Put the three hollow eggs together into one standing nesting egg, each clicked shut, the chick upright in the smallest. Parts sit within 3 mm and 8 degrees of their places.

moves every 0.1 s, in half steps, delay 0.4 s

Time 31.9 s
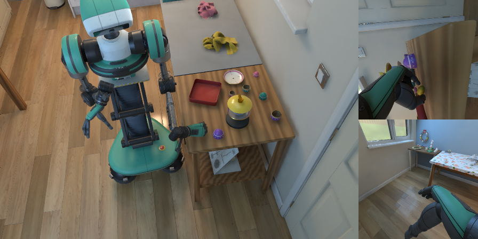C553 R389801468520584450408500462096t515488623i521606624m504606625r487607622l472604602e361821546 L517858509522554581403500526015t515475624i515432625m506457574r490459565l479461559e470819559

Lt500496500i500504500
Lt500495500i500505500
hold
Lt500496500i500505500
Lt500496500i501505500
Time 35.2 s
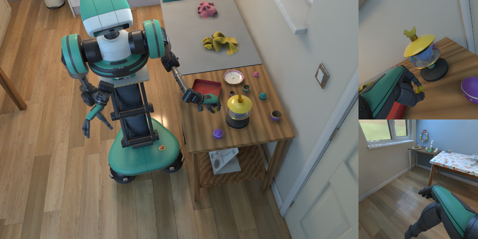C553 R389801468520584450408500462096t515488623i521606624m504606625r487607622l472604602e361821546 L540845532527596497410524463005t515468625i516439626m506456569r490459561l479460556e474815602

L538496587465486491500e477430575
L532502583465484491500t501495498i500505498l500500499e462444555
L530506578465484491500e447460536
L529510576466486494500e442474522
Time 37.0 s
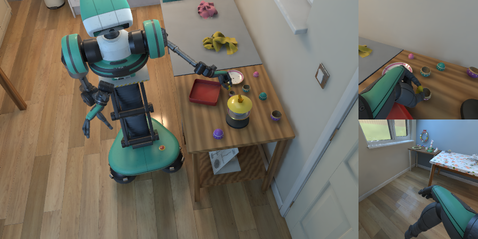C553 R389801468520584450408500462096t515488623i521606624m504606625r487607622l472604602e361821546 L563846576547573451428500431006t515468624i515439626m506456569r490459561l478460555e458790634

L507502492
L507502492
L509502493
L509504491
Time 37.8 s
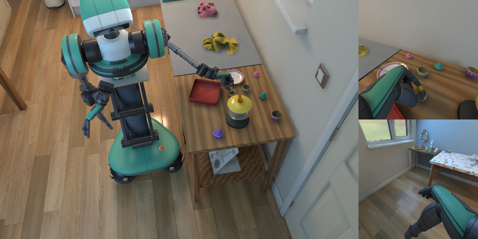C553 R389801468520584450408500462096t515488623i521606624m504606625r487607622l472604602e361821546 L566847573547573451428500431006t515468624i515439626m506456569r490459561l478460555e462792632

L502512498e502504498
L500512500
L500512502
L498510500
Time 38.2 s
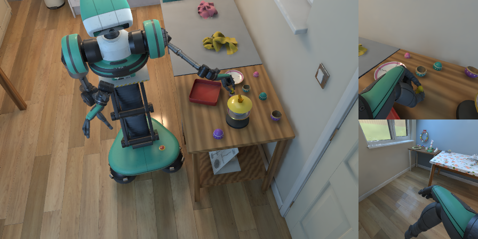C553 R389801468520584450408500462096t515488623i521606624m504606625r487607622l472604602e361821546 L567848572547573451428500431006t515468624i515439626m506456569r490459561l478460555e463794631

L500510500
hold
L500498500
hold
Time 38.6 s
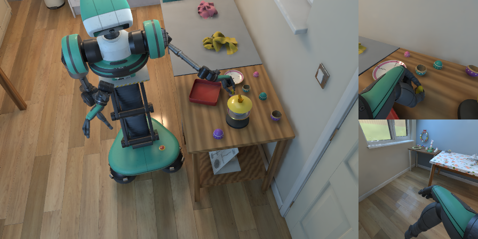C553 R389801468520584450408500462096t515488623i521606624m504606625r487607622l472604602e361821546 L567851572547573451428500431006t515468624i515439626m506456569r490459561l478460555e463795631

hold
L500500500
hold
hold
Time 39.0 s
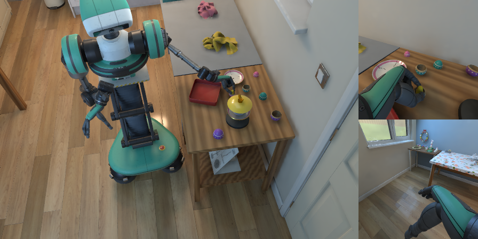C553 R389801468520584450408500462096t515488623i521606624m504606625r487607622l472604602e361821546 L567851572547573451428500431006t516468624i515439625m506456569r490459561l478460555e463795630

Lt500497500i500502500
L500498500t500499500i500501500
Lt500501500i500499500
L500496500t500502500i500499500
L498486500t500502500i500498500
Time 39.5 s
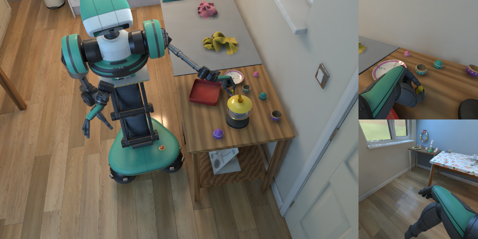C553 R389801468520584450408500462096t515488623i521606624m504606625r487607622l472604602e361821546 L567851572547573451428500431006t516468624i515439625m506456569r490459561l478460555e463795630

L502474502t500503500i499497500
L513470515500494500500t500508500i500491500m500500502r500500502l500500502
L528472534500486500500t500513500i500486500m500501503
L544480553502478502500t500510500m500501503e524494504
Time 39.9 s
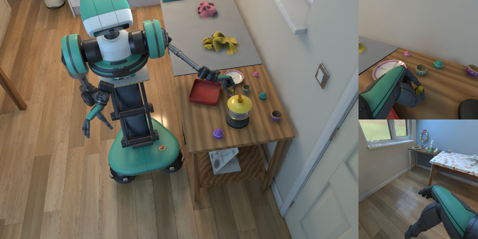C553 R389801468520584450408500462096t515488623i521606624m504606625r487607622l472604602e361821546 L567850572547573451428500431008t515470625i515437626m506456569r490459561l478460555e463795631

L557490570502474504500m500500502r500500502l500500502e532496502
L563500577502472504500t500502500m500499503e536502495
L562508579502472502500r500500502e537510489
L563510577504472502500r500500502l500500501e539510487
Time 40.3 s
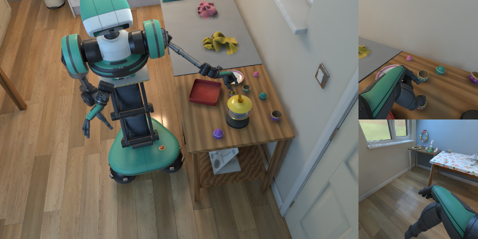C553 R389801468520584450408500462096t515488623i521606624m504606625r487607622l472604602e361821546 L571845576550573454432500426023t515480625i515426626m506457571r490459562l478460556e464794632

L563514577504470502500e543512483
L563512575502470502500l501501501e548510479
L563512575502472502500e550508478
L553510566502476502500e546506479
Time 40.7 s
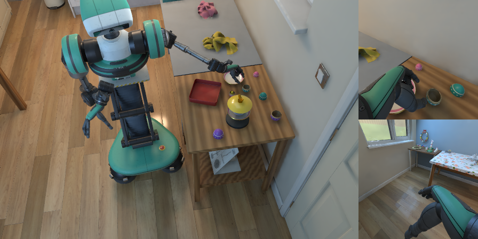C553 R389801468520584450408500462096t515488623i521606624m504606625r487607622l472604602e361821546 L584845592556575465448499415029t515483625i515422626m506456574r490459565l478460558e471794631

L542508551502480502500e539504483
L528506534502486502500
L517502521502492502500
hold
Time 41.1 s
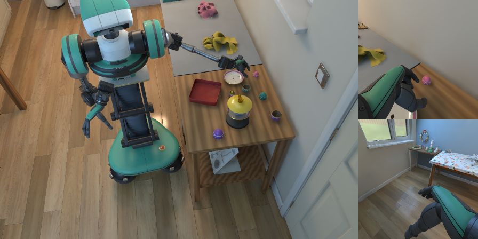C553 R389801468520584450408500462096t515488623i521606624m504606625r487607622l472604602e361821546 L597848608560577478466500406029t515484625i515422626m506456574r490460566l479461559e481795627

L502500502
hold
hold
L510510497
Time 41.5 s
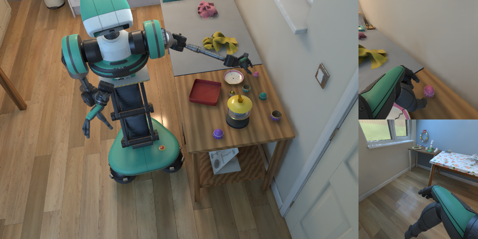C553 R389801468520584450408500462096t515488623i521606624m504606625r487607622l472604602e361821546 L603849615561578483474500403029t515484625i515422626m506456574r490460566l479461559e487796625

L523520494
L533530490500498500500
L537534489
L531528492
L520518495
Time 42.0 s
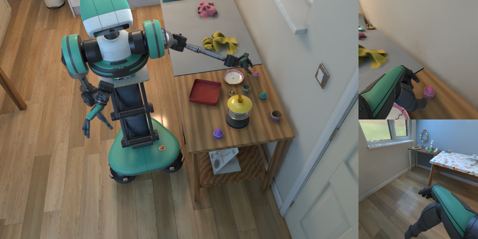C553 R389801468520584450408500462096t515488623i521606624m504606625r487607622l472604602e361821546 L603850615561578483474500403029t515484625i515422626m506456574r490460566l479461559e488796624

hold
hold
L498500500
hold
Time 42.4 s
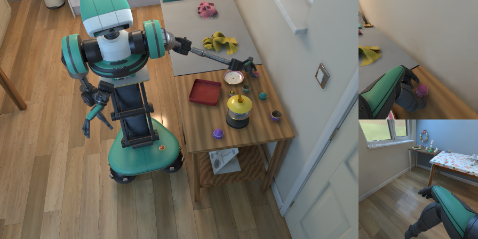C553 R389801468520584450408500462096t515488623i521606624m504606625r487607622l472604602e361821546 L610856613561578484475500403029t515484625i515422626m506456574r490460566l479461559e495798618

Lt500497500i500504500
Lt500495500i500506500
Lt500495500i500506500
Lt500495500i500507500
Lt500495500i500507500
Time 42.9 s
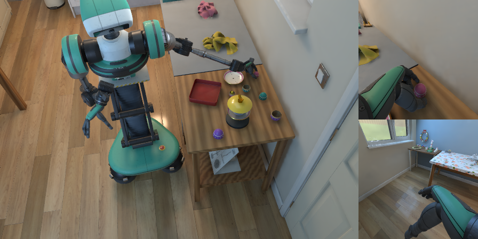C553 R389801468520584450408500462096t515488623i521606624m504606625r487607622l472604602e361821546 L611857613561578484475500403029t515484625i515422626m506456574r490460566l479461559e496798617

Lt500495500i500507500
Lt500496499i500505499
Lt500492498i501508497m500500497r500500498l500500498
L500498500t500490498i501509497r500500497
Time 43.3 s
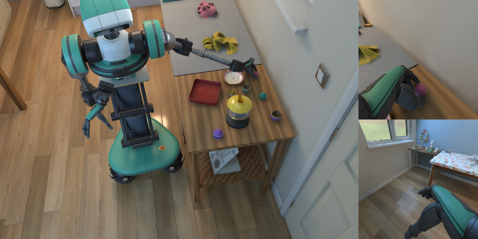C553 R389801468520584450408500462096t515488623i521606624m504606625r487607622l472604602e361821546 L611857613561578484475500403021t515479625i515429626m507456574r490460566l479461559e496798617

L492488493500504500500t500488498i501510498m500500497l501500497
L483474485500508500500i501510498m500500497r500500497e482490523
L468456472500514500500t501489498m500500497r499500497l501499498e469484538
L457442461500520500500t501490498m500500497l500500498e459480543
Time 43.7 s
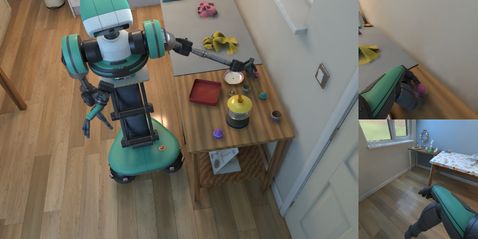C553 R389801468520584450408500462096t515488623i521606624m504606625r487607622l472604602e361821546 L611857613561578484475500403019t515478625i515432626m507456574r490460565l479461559e496798617

L444444448500524500500m500500497r500500497l500500498e449482544
L434450439500526500500e447482540
L427464433500526500500m500500497r500499497l500499498e445486534
L425476430500526500500e448488526
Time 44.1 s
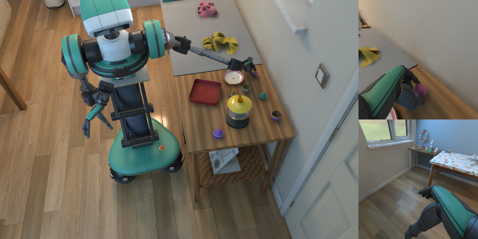C553 R389801468520584450408499462096t515488623i521606624m504606625r487607622l472604602e361821546 L608853610560578481470500405018t515477625i515431626m507456569r490460562l480460556e492797621

L425492428500526500500m500500497l500499498e452490521
L425500428500528500500e455492515
L423508428498528500500m500499498r500499499l500499499e455496511
L425514430498526500500e459498507
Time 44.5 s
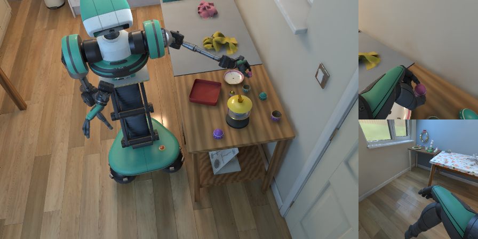C553 R389801468520584450408499462096t515488623i521606624m504606625r487607622l472604602e361821546 L595843598556578471454500411018t515477625i515431626m507456566r490460559l479460553e482793629

L436518439500522500500e470500504
L451518452500518500500r499499499e480500503
L468516470500512500500
L481514483498508502500
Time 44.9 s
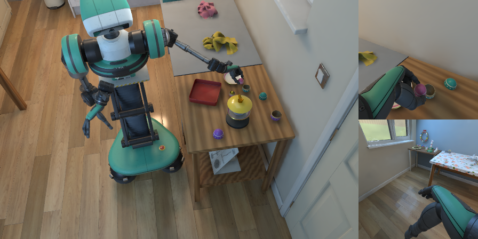C553 R389801468520584450408499462096t515488623i521606624m504606625r487607622l472604602e361821546 L579842583550578462438501421018t515477625i515431626m507456563r490459557l478459552e472792632

hold
hold
L500500500
L500500500
